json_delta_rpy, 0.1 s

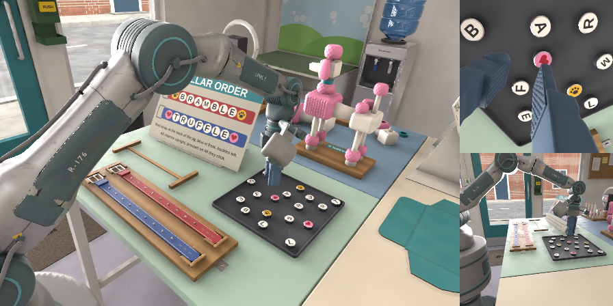R 667 -85 882, -12 -11 -99, -67 -72 16, 28. Base. Camera 44 -446 1370, 66 56 -50, 66 -75 4

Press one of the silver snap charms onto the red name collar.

{"arm": {"position": {"x": 21.4, "y": -14.1, "z": -0.4}, "rotation": {"roll": 0.0, "pitch": -0.1, "yaw": 2.6}}}
